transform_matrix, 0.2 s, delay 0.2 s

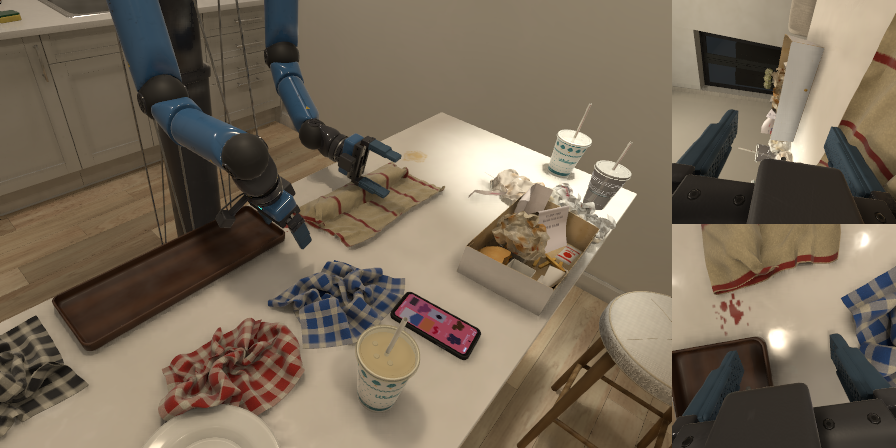R 542 -178 988, 0 42 -91, 100 -1 0, 94. L 584 103 1022, 99 13 -11, -10 -2 -99, 94. Base. Camera 1043 -650 1560, -49 61 -63, 73 67 9
right matrix: 0.007 1.000 0.004 0.542 0.906 -0.008 0.423 -0.178 0.423 0.001 -0.906 0.988; gripper: 0.094
left matrix: 0.131 -0.105 0.986 0.584 -0.991 -0.017 0.129 0.103 0.004 -0.994 -0.106 1.022; gripper: 0.094
base: 0.000 0.000 0.000

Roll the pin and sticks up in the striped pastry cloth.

right matrix: 0.007 1.000 0.005 0.542 0.906 -0.008 0.423 -0.178 0.423 0.001 -0.906 0.988
left matrix: 0.130 -0.105 0.986 0.539 -0.991 -0.018 0.129 0.103 0.004 -0.994 -0.106 1.027
